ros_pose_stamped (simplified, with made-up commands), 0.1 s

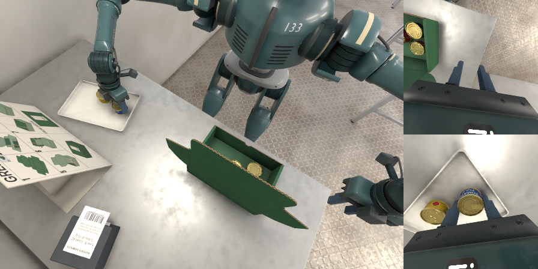R 405 -402 28, 10 -2 -100, 24 97 0, 51. L 423 374 181, 0 0 -100, 8 100 0, 34. Base. Camera 646 51 670, -41 -15 -90, -47 88 6
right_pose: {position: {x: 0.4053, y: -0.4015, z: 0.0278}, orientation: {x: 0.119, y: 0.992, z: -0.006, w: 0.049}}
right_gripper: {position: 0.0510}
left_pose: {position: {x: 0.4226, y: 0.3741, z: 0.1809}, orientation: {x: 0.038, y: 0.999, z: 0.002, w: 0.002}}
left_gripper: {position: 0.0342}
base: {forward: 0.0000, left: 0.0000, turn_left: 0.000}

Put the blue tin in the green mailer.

right_pose: {position: {x: 0.4052, y: -0.4015, z: 0.0344}, orientation: {x: 0.119, y: 0.992, z: -0.006, w: 0.049}}
right_gripper: {position: 0.0418}
